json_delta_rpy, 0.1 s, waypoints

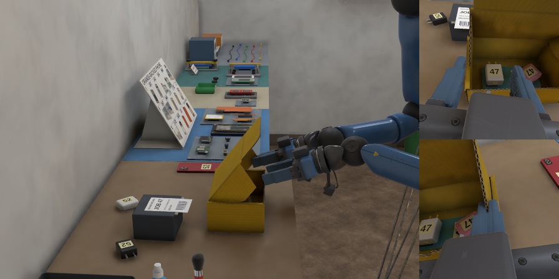R 505 -101 116, 95 0 -31, 0 -100 0, 2. L 466 80 155, 93 -11 -35, -15 -99 -8, 60. Base. Camera 479 1354 715, 10 -93 -34, -99 -10 -2

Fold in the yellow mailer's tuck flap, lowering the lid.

{"right": {"position": {"x": 1.4, "y": -0.6, "z": -3.2}, "rotation": {"roll": 0.2, "pitch": 1.1, "yaw": 0.0}, "grip": 0.00}, "left": {"position": {"x": -15.3, "y": -30.3, "z": 52.3}, "rotation": {"roll": 7.8, "pitch": -1.0, "yaw": -10.4}}, "base": {"forward": -0.1, "left": 0.0, "turn_left": 0.0}}
